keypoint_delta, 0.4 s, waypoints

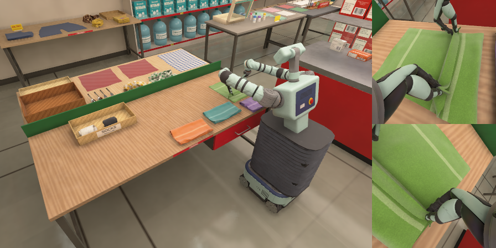R 547 1032 1782, 33 82 -46, -48 57 67, 1, tips 12 30 105, 18 43 106, 6 44 106. L 393 1026 1657, 33 83 -46, -6 -47 -88, 0, tips 13 -32 104, 18 -41 105, 5 -42 105. Base. Camera 1814, 0 64 77, 100 0 0

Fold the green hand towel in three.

R498502502499502504503497498t505536481i497478488m498487493 L498502502499500499499500499t505467482i496522487m500510493 B500500500
